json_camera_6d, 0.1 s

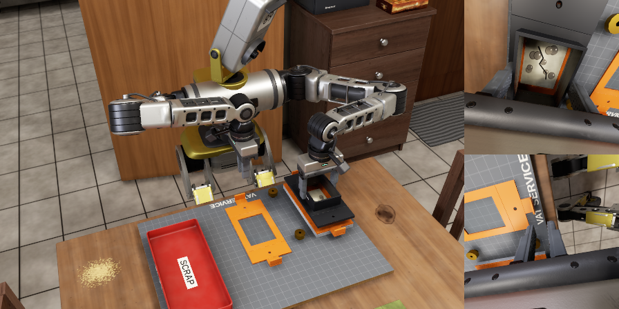R 33 46 1375, 5 80 60, -33 -55 76, 20. L 236 97 1337, 5 79 61, -95 23 -23, 79. Base. Camera 968, -5 -80 -60
{"right": {"position": [0.033, 0.046, 1.375], "rotation": [-0.943, 0.233, -0.239, -0.331, -0.553, 0.764], "gripper": 0.020}, "left": {"position": [0.236, 0.097, 1.337], "rotation": [0.323, 0.561, -0.762, -0.945, 0.232, -0.229], "gripper": 0.079}, "base": [0.000, 0.000, 0.000]}

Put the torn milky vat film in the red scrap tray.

{"right": {"position": [0.039, 0.045, 1.376], "rotation": [-0.943, 0.233, -0.239, -0.331, -0.553, 0.765], "gripper": 0.020}, "left": {"position": [0.253, 0.070, 1.316], "rotation": [0.323, 0.560, -0.763, -0.945, 0.231, -0.230], "gripper": 0.069}, "base": [0.000, 0.000, 0.000]}
